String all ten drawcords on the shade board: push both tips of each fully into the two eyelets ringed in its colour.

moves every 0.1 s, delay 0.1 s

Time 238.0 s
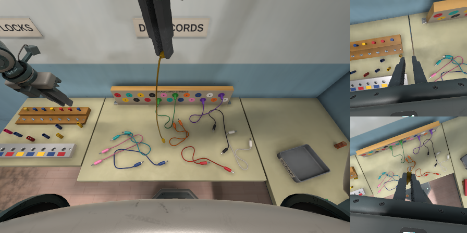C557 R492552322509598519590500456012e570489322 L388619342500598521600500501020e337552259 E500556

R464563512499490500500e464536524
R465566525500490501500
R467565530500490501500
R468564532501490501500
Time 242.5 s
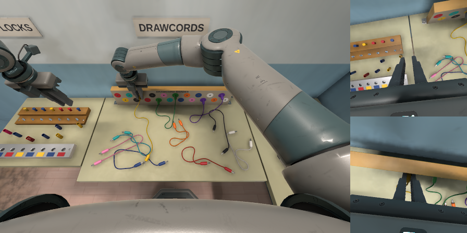C557 R454647375500598521600500500012e533558337 L388619341500598521600500501020e338551258 E500556

hold
hold
R500497496500500500510
R500497496500500500508
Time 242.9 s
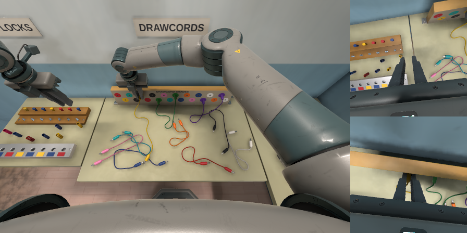C557 R454647375500598521600500500012e533558337 L388619341500598521600500501020e338551258 E500556

hold
hold
R502493493
R502481483
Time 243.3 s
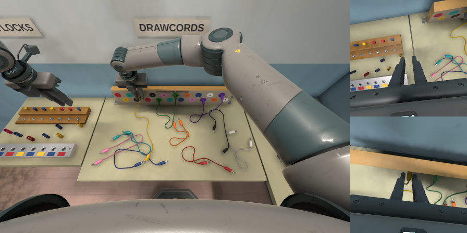C557 R454646374500598521600500500020e533557337 L388619341500598521600500501020e338552259 E500556

R511473471 L508502496499494500500
R528475460 L520506488499484500500
R549481460 L534511481498472500500
R566485467 L545515477497463500500
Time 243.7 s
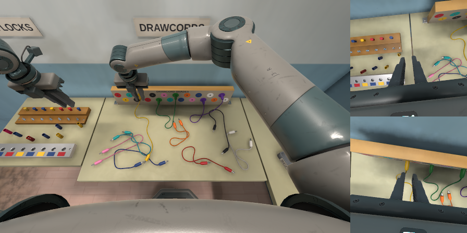C557 R461639364500598522600500500020e543550340 L393621339497598519599500515020e339552262 E500556

R577486478 L550517475496457499500e515503545
R581487484e574482502 L551518474496454498500
R582487486e577481497 L551518473496453497500
R582487486 L551518471496453497500
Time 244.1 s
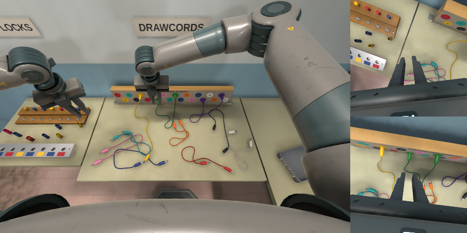C557 R488634357499598522600500501020e567543341 L410627330491599511576500565020e343553276 E500556

R582486486 L551519471497453496500
R582486486 L551519472497453496500
R583486486 L552518472498453496500
R583487486 L552518472498453495500
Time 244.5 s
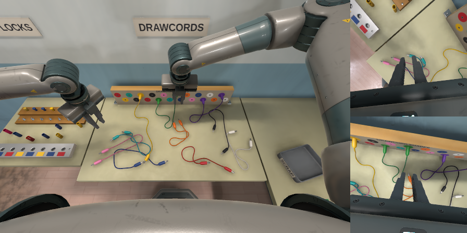C557 R511630353499598521600500501020e593539336 L425633322491599504538500592020e352559291 E500556

R583487487e577490466 L552518472499453495500
R582487487e577490460 L552518472500452495500
R582487486e575491454 L552519473501452495500
R582487486e573493448 L552520475501453496500
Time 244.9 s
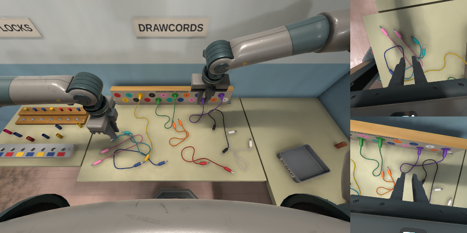C557 R537626350499598521600501501020e618536323 L442640313495600500485500599020e361567303 E500556

R582488486 L553522478501453496500
R581487487 L553524481502453496500
R579488487 L551527482503453496500
R575488487 L547530482504454496500
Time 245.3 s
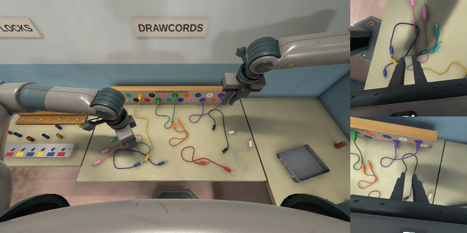C557 R564622346499598521600501500020e642536303 L459648307499600500437500578020e375581312 E500556

R564489489e541505443 L537532480503461497500
R550491491e530503454 L523533479502473497500
R532493494 L510527482501485498500
R516496497 L502517488
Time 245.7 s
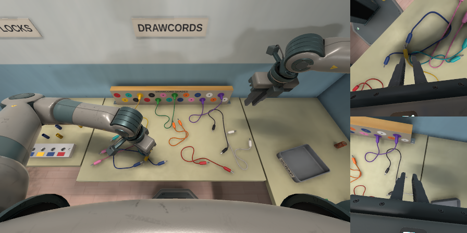C557 R582619343499598521600501500020e653537285 L468658301501600503414500550020e383596313 E500556

hold
hold
R500499499
hold
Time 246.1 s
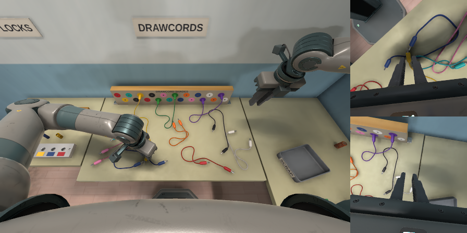C557 R584619343500598521600500500020e655537284 L469660300502600503413500549020e384598311 E500556

hold
hold
R498499499 L498500499
R497499499 L497500500
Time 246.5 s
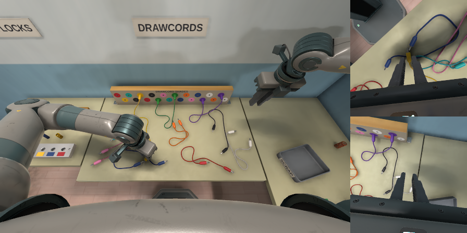C557 R584619343500598521600500500020e655537284 L468660300502600503413500549020e384598311 E500556

hold
hold
hold
hold
L500510498e501502498
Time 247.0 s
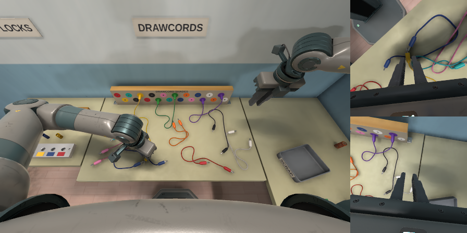C557 R584619343500598521600500500020e654537284 L468660300502600503413500549020e383598311 E500556

L500518497
L500520497
L500513498
L500506499501500500500
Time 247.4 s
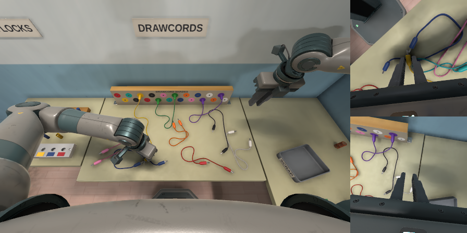C557 R584619343500598521600500500020e654537285 L468666299502600503413500549020e383600310 E500556

hold
hold
hold
hold
L499501499500501500480
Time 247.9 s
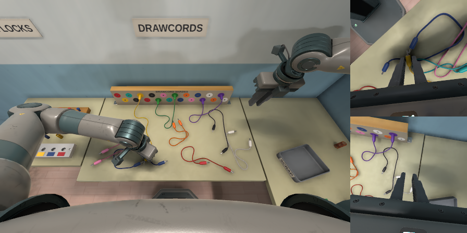C557 R584619343500598521600500500020e654537285 L468666299502600504413500549020e383601310 E500556

hold
hold
hold
hold
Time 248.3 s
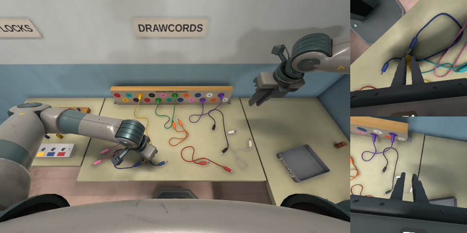C557 R584619343500598521600500500020e654537285 L468666299501600504413499550012e383600310 E500556

hold
L499485501499506500500
L496469504498513500500
L491457513498527501500
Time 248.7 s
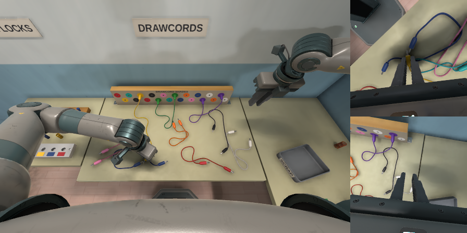C557 R584619343500598521600500500020e654537285 L468663300502600503416500554012e383598311 E500556

L485456522497538502500
L478464531497546504500e483443513
L474473538497549504500
L471482543498550504500
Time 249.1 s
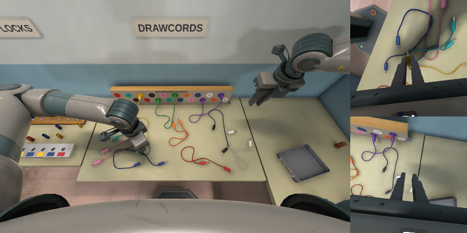C557 R584619343500598521600500500020e654537284 L462650309499600500449500586012e378581315 E500556

L469488545498550504500
L469491546499550505500
L468492546500550505500
L469492546501551505500e489474496
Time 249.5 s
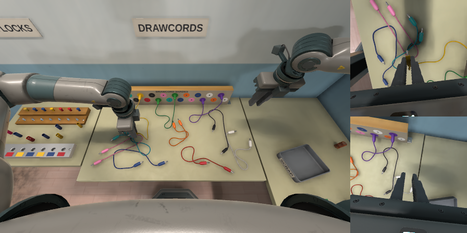C557 R584619343500598521600500500020e655537284 L452647324494600500504500600012e373570314 E500556

L469493546502551505500e487476494
L469493546503551505500e487476493
L469493546503551504500
L469492547504550504500
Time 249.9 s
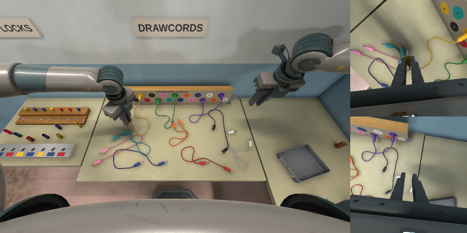C557 R584619343500598521600500500020e654537284 L442645339491599507558500582012e368562311 E500556

L469494547504550503500
L471499547505550503500
L474507547505550502500
L481520544505547502500
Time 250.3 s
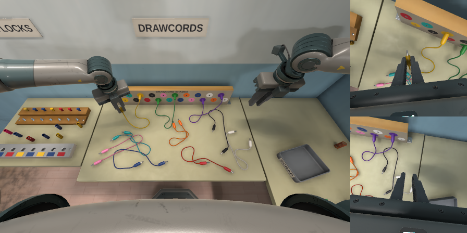C557 R584619343500598521600500500020e655537284 L433644355494599515593500538012e363559307 E500556

L487530541504541501500
L493535533503528501500
L497532525
L500521514
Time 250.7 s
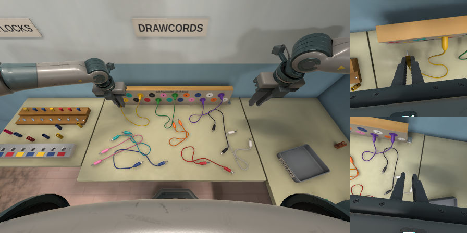C557 R584619343500598521600500500020e655537284 L429655367500598519600500502012e363563306 E500556

L501510506
hold
hold
hold
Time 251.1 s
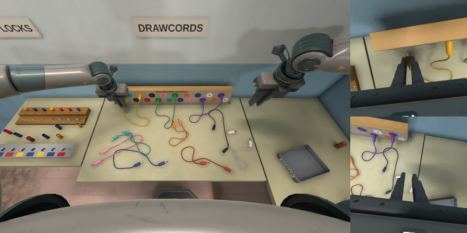C557 R584619343500598521600500500020e655537284 L429657369500598520600500501012e364564307 E500556

hold
L501500502e503496504
L501499506e504496505
L501499509500501500500
L500499510
